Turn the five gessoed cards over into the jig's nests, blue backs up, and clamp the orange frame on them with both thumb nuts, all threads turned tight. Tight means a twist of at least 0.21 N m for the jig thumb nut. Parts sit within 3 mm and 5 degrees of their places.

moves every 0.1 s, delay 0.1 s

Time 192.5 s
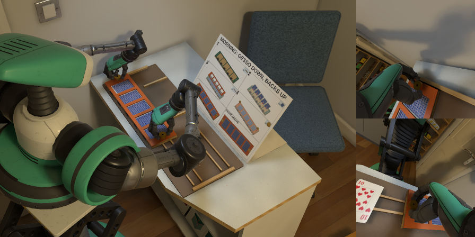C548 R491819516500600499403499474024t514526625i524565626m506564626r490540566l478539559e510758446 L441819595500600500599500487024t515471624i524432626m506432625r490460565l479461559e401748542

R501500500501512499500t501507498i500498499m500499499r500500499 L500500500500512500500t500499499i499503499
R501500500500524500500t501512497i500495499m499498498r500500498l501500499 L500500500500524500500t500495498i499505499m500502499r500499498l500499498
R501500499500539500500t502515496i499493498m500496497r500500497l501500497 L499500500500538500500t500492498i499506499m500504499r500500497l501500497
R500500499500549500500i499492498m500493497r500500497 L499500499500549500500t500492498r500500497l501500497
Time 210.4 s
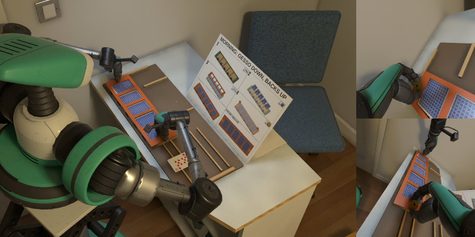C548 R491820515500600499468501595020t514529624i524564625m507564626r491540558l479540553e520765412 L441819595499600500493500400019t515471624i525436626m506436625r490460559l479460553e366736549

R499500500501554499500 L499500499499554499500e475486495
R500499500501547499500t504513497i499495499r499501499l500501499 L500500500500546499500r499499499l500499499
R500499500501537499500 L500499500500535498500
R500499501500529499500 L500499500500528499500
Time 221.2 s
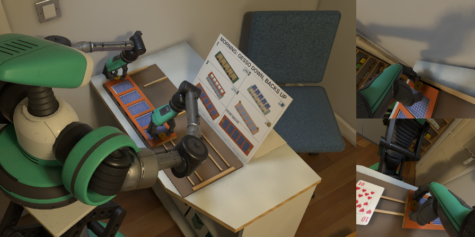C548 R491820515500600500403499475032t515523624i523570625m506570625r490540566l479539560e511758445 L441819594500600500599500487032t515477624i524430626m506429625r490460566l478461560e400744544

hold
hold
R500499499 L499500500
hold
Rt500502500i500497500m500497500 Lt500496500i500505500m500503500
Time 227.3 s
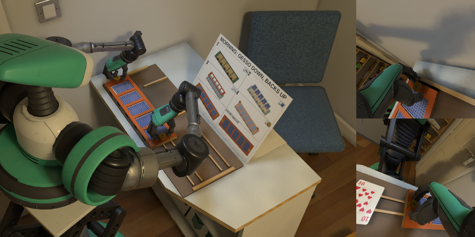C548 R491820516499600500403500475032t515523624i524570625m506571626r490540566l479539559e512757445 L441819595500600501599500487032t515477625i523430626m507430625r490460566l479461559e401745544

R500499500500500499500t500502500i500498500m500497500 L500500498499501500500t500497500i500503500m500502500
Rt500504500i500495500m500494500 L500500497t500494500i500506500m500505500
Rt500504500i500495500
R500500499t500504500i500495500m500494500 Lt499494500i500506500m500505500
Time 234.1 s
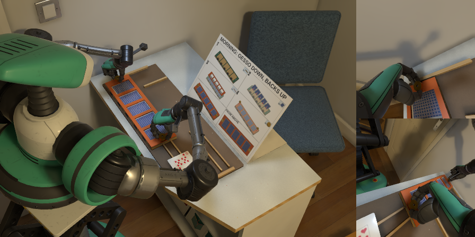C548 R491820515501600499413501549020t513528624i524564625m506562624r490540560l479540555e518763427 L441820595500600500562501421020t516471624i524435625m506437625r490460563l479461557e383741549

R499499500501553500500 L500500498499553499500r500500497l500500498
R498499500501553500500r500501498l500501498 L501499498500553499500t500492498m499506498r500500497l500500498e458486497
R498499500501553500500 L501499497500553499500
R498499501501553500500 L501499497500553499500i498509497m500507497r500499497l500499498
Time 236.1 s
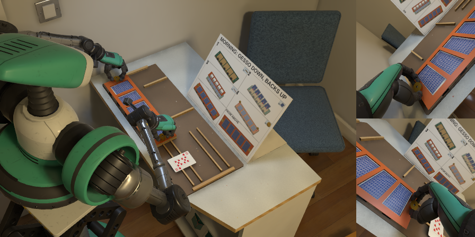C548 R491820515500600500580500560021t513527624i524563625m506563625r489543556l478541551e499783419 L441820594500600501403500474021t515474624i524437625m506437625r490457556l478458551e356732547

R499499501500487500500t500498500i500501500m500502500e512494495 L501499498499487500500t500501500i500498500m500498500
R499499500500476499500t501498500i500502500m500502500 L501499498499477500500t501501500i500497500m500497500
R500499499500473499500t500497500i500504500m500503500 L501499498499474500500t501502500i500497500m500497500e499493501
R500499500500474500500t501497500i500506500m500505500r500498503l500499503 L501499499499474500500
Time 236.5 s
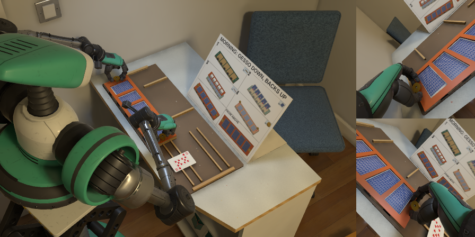C548 R490820515500600500570500571025t513525624i524564625m506566626r489543556l478541551e502781417 L441820594500600500408500461026t514476624i524435625m506435625r490457556l478458551e355730547

R500500500500475500500t501499500m500504500r500498506 L500500500499474501500t500499500i500498500
R500500500500473500500t502500500r501498506l501497504 L500500500500473501500t500499500i500497500m500497500r500501502l500502502
R501500500500466500500r500500502l501499504 L500500500500465501500
R501500500500457501500r500500502l501500504 L500500500500457500500l500500502
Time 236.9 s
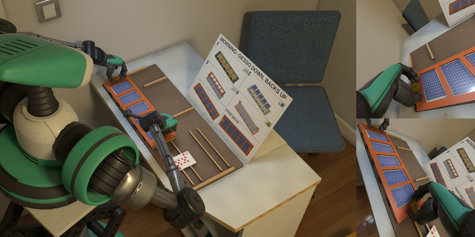C548 R490820515501600500535500594032t514523624i524570625m506571626r490540562l478539555e509777412 L441820593499600499431499427030t515476624i524432625m506431625r490457557l478460552e355730547

R501500500500451501500r500500502 L501499500500450500500r500500502l501500501
R501499500500448501500l500500502 L502499500500447501500m500501500r500501502l501500501
R501499500500446500500r500500502 L502500501500446502500
R501499501500446500500r500500502 L501500501500445502500
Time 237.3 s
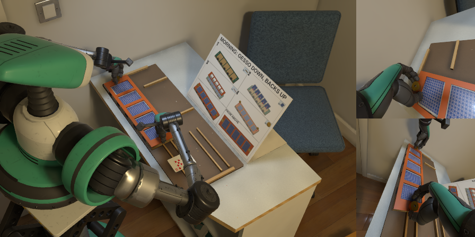C548 R490820515501600499469501595032t515523624i524570625m506571626r490540564l478539559e518767411 L441819593500600499493499400031t515476624i524431625m506429625r490458559l479460554e361734548

R500499501500445501500r500500502 L500500500500445501500e547512502
R500499500499444501500 L500500500500444501500
R499499500499443501500 L501500500499443501500m500503499
R499499500499442501500 L501501500499442501500
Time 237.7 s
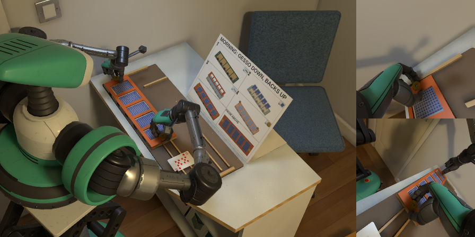C548 R491820516502600500417501556032t515523624i524570625m506571626r490540566l478539559e520761423 L441819594501600500556499417031t515476624i524431625m506429625r490459560l479460554e378739549

R499499500499447501500 L501500499499447501500e551510489
R500499500499456500500 L500500498499456501500
R500499499499469500500 L501499498499470501500
R500498499499484500500 L501499498499485500500
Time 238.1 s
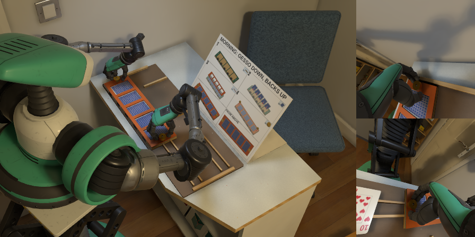C548 R490820516500600501402500483032t515523624i524570625m506571626r490540566l478539559e514758441 L441820594500600500598500480031t515476624i524431625m506430625r490459560l479460554e397744545

Lm500503500
hold
R499500499 Li500501500
Rt500502500i500498500m500497500 Lt500499501i500499501m500501500r500501507l500501506
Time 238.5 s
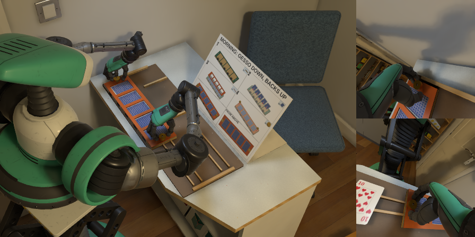C548 R490820516500600500403500474032t515523624i524570625m506571626r490540566l478539559e512757445 L441819594500600499599500487031t515476624i524430625m506431625r490459560l479460554e401745544

R500501498t500505500i500495500m500494500 L499501499t500497501
R501501498i500495500 L496501499501500500500t500496500i500499500m500500499
Rt500504500i500495500m500494500 Lt500494500m500500499r500500501
R500500499t500499500i500495500m500494500 Lt500495500
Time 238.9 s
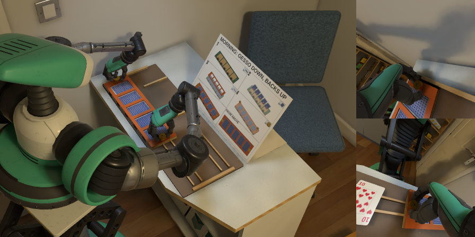C548 R491820515500600500403500475024t515526624i524566625m506565626r490540566l478539559e512757444 L441820593500600500599500487028t515473624i524429626m506431625r490460566l478461560e400745544

Rt500501500i499499500m500499500 L499500500t500496500m500499501
R501500499500502500500t501506498i499498499m500498498r500500499 L499500500500501500500t500499499i500501500
R501500500500511500500t501512497i499497498m500497497r500500497l501500498 L499500500500511500500t500495498i499504499m500502499r500500499l501500499
R500500500500523500500t501512497i499495498m500495497 L499500500500523500500t501490497i499506499m500505498r500500497l501500497
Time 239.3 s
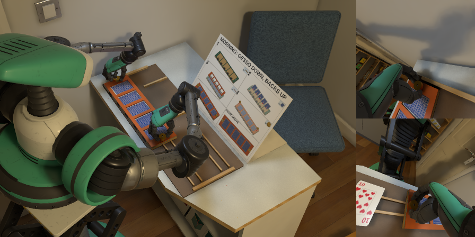C548 R491820515500600500403500476022t515527624i524564625m506564626r490540565l478539559e512757444 L441820593500600500599500486026t515471624i524429625m506430626r490460566l478461560e399745544

R500499499500537500500i499494499m500494498r500500497l501501497 L499500500500537500500t501488497i499505499m500505498
R500499499500548500500t502511498i499494499r500500497e519510454 L499500500500548500500i500504499m500504499r500500497l501500497e459488511
R500499499501554500500t502512497r500500497l500500498 L499499500500554500500r500500497l501500497
R499500499501555500500t503511497m500493497r500500497l500500498 L499499500500555500500t500489497r500500497
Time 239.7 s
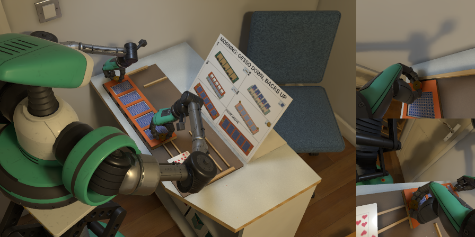C548 R491820515501600499405501530020t514528624i524564625m506564625r490540562l479540556e517761432 L441820594500600500577500437021t516469624i523432625m506433624r490460562l479461556e388743548

R499500499501555500500i499494498r500500497l500500498 L499499500500555500500r500500497l500500498e453485503
R499499500501554500500r500501497l500501498 L499499500500554499500r500500497l500500498
R499499499501553500500e493516471 L499499500500553499500
R499499500501552500500m500493498l500501498 L500499500500553499500
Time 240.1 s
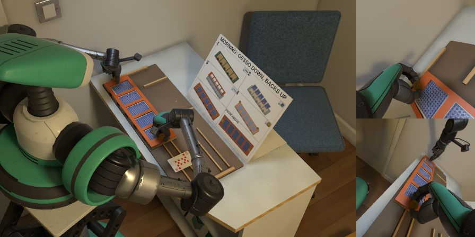C548 R491820515501600499443501582020t514529624i524564625m506564625r490540558l479540553e521763415 L440820594499600499523500403021t516468624i524432624m506433624r491460559l479461554e370737549

R499499500501553500500r500501499 L500499500500554499500r499499498l500499499
R500499501501553500500 L501499499500554498500e472486494
R500499501501547500500 L501499499500547498500
R501498501500538499500t504512497r499501499 L501499499500537498500t498491497i499505499m500505499r500499499l500499499e494487500
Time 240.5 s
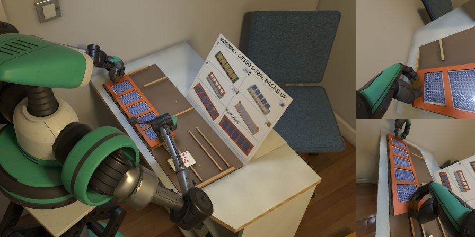C548 R491820514499600499511501599020t513528624i524564625m507563625r490541557l478541552e514772409 L440820594499600499452499412020t517467624i524431625m506432624r490459557l479460552e356733547

R501498501500530499500 L502500499500530499500t498493498m500505499
R501499501500527499500 L501499500501527499500t498492497m500506498r500498499l500499499
R500499501500527499500t506513497r500501499 L500499501501526499500t497491497i500503500
R500499500499527499500 L499499502501525500500i500502500m501506498l500499500
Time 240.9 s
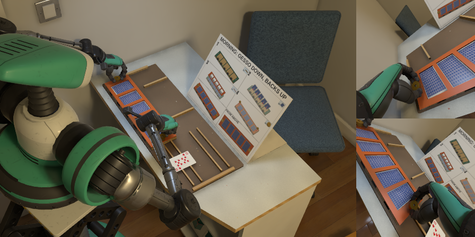C548 R491820515499600500554500584020t512528624i524563625m507563625r490542556l478541551e506779413 L440820594499600499418499443020t518468624i523433624m505431625r490458556l478459551e355729547

R500499500499524499500 L499499502501524500500t496491497
R500499500500516499500t507513497 L500499501500516500500
hold
Lt495491498m500507498
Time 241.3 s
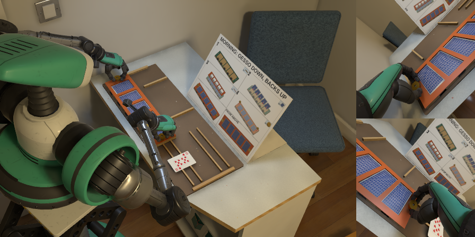C548 R491820515500600500577500564020t513528624i524564625m506562625r490543556l478541551e499783418 L440820594500600500405500470019t518467623i523434625m506431625r490457556l478458551e356731547

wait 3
Rt507513497i499493498m499496498
L499500499500501500500t494491497m501508497
hold
hold
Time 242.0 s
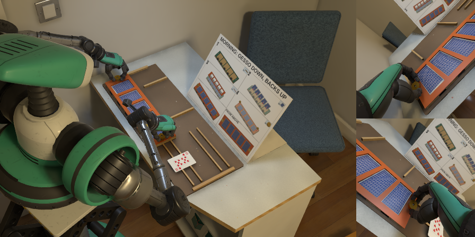C548 R491820514500600500578499563019t513528624i524564625m506561625r490543556l478541551e499783418 L440820594500600500404500471019t517466624i523434625m506431625r490457556l478458551e356731547

hold
R500499501500504500500t504506498i499497499m500499499 L500500499500504500500t497496499m500504499
R500499501500506500500t499500500i500499500m500500501 L500499499500506500500t501500500i500500501m500501500
R500499501500496500500t500499500i500501500m500501500 L499500499500496500500t500501500i500499500m500499500
R500499500500483500500t501499500i500502500m500502500 L499500500500483500500t500502500i500498500m500499500
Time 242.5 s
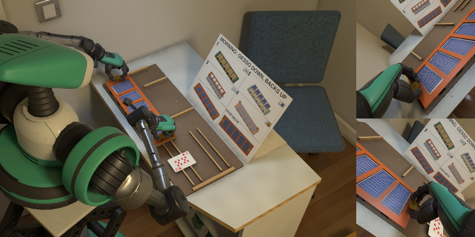C548 R491820514500600500580500561020t513528624i524564625m505561624r490543556l478541551e498784419 L440820594500600500404500474019t516467624i523435625m506430625r490457556l478458551e356732547

R500499500500475500500t501499500i500503500m500503500 L499500499499475500500t499502500i500497500m500499500e497490500
R500499500500474500500t501498500i500503500m500503500 L500499498499474500500t500503500i500497500m500498500e496498499
R500500500500474500500t500497500i500503500m500504500 L499500499499474500500i500497500m500499499
R500501500500474501500t500497500 L499500500500474500500m500500499
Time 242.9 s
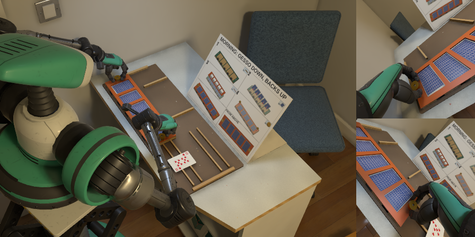C548 R491820515501600500560500580026t513525624i525567625m505564625r490543556l478541551e503780414 L440820594500600499414499449025t517469624i523431625m506426626r490457556l478458551e355729547

R500500500500471501500t501499500i500502500m500504500r500499502l500499502 L499500501500471500500t500501500
R501500500500463501500r500499504l501497503e525478491 L499500500500462501500i500501500
R500500499500455500500i499501500m501502500r500497505l501498505 L499500500500454501500
R501499500500449501500r500499506 L500499500501449501500m499502499
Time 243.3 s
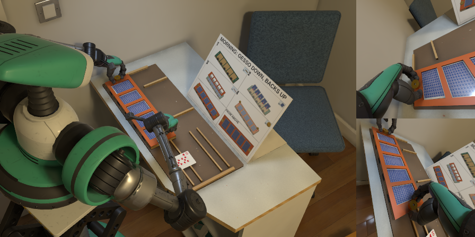C548 R491820515500600500523500597031t514523624i525570625m505569625r490542558l478540553e511775410 L440820594500600499442499418029t517471624i524429625m506424625r490457556l478458551e355732547

R501500500500447501500l500500503 L500500500500447500500i499502499m499502499
R501499501500446501500t501500500m500501500r500501503 L500500500500446500500i499503499m500501500
R500500500500446501500r500500502l500500502 L500500500500446501500e544511505
R499499501500445501500r500500502 L500500499500445501500m501502501
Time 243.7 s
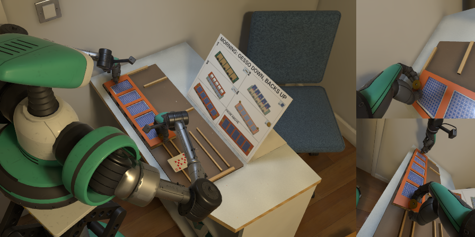C548 R491820515501600499453501589032t514523624i524570625m506570625r490541564l478539557e520764413 L440820594501600500510499401028t517471624i523429625m506427624r490457556l478458551e365737549

R500500500500444501500l501500502 L501499500499444501500m500503501
R499499500500443501500 L501500499499443501500m500503500
R499499500499443501500 L501500500499444501500e552512491
R499499500499450501500 L501500499499451501500
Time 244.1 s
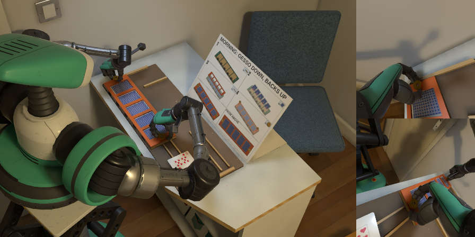C548 R491820515500600500405500532032t515523624i524570625m506570625r490541566l479539560e518761429 L440820594501600500577499436026t517471624i523430624m506429625r490457556l478458551e383742548

R499498499499460500500 L501499500499461500500
R499499498499476500500 L500500499500477500500
L500499499500490500500
R500500499499498500500
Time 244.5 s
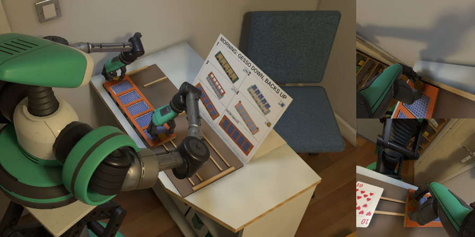C548 R491820515499600500403499477032t515523624i524570625m506570625r490541566l479539560e512757444 L440820593501600500599499486026t517471624i523431624m506430625r490457556l478458551e398745545

hold
hold
Li500500501
hold
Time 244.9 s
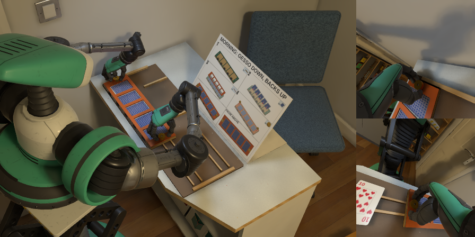C548 R491820515499600499403499475032t515523624i524570625m506570625r490541566l479539560e511757445 L440820593501600500599499487026t517471624i523430625m506430625r490457556l478458551e399745544

hold
L500500501i500500499
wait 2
L500499500
hold
Rt500504500i500496500m500496500 Lt498497500i501501501m500504500r500503510l501503509
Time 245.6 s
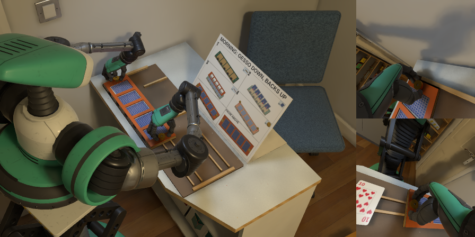C548 R491820515499600499403499475032t515523624i524570625m506570625r490541566l479539560e511757445 L440820594501600500599499487026t517471624i523430624m506430625r490457556l478458551e399745544

R498500499501500499500 L499500503i501502501
Rt500504500i500496500m500496500 L499500504501501501500t499497500m500504500
R498501499t500504500i500495500m500496500 Lt500502500i500505500
Ri500495500m500496500 L499500501i500505500m500499500
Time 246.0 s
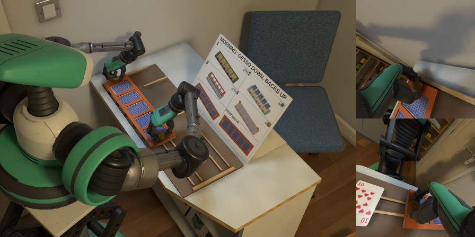C548 R490820515500600500403500475024t515527624i524566625m506566625r490541566l479539560e512757444 L440820594500600500599500486023t514471625i524432625m506433625r490460566l479461560e400745544

Ri500499500m500499500 L499500501i500505500
Rt501517495i499494497m500494497r500500498l500501498 Lt502487497i499504499m500505498r500499499l500500499
R501502500t503530488i498487495m499488494r500500497l500500497 L500501500t503474492i498508497m500511496r500500497l500500497
R500503500t504535485i498484494m499485493r500500497 L500502500t502479493i498506497m500509497l501500497
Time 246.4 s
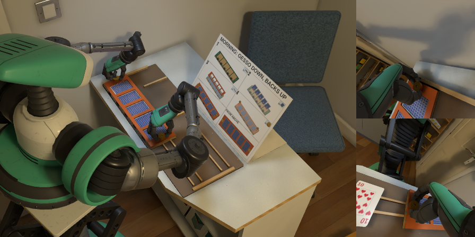C548 R490820515500600500403500475022t515528624i524564625m506565625r490541565l479539559e512757444 L440820595500600500599500486023t514472624i524435626m506434625r490460566l479461560e400745544

R499503500t504533486r500500497l501500497 L499504500t502480493i499507497r500500497l501499497
R499504500i497484494m500483493r500500497 L499505500t503477492i499510497m499511496r500500497l501499497
R499505500r500500497l501501498 L499505500t504473490i498512497m499513495r500500497
R499506501t503533486i497485495r500500497l500500498 L499506500t504470488i498513496m500514494r500500497l500500498
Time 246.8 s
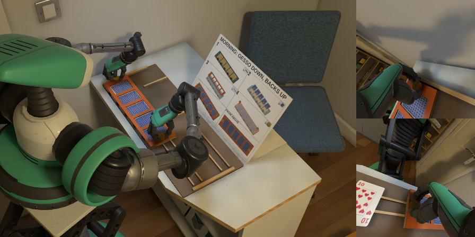C548 R490821515500600501403500475018t516530624i524562624m506564624r490541561l479539555e512758444 L440820595500600501599500486020t514470624i524435625m506434624r490460561l479460555e400746544

Lt505467486i497514496m500516494r500499497l500500498
Rt502533485r500501497l500500498 Lt505465485i498515495l500500498
Lm499516494r500499498l500499498
hold
